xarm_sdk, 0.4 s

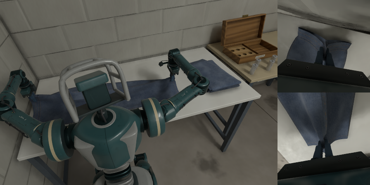R 468 -488 890, 1 1 -100, 100 -6 1, 8. L 548 479 899, 0 -1 -100, 100 0 0, 7. Base. Camera -443 -70 1673, 73 -13 -67, -24 -97 -7
right.set_servo_cartesian([468.1, -487.7, 890.4, 179.5, -0.7, 86.8])
right.set_gripper_position(65)
left.set_servo_cartesian([547.7, 479.2, 898.7, -179.7, 0.8, 89.9])
left.set_gripper_position(56)
base.move(0.0, 0.0, 0.0)

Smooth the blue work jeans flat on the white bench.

right.set_servo_cartesian([469.2, -490.1, 903.7, 178.3, 0.0, 87.4])
right.set_gripper_position(46)
left.set_servo_cartesian([546.9, 479.1, 911.9, -180.8, 0.5, 89.8])
left.set_gripper_position(43)
base.move(-0.2, -0.1, 0.0)
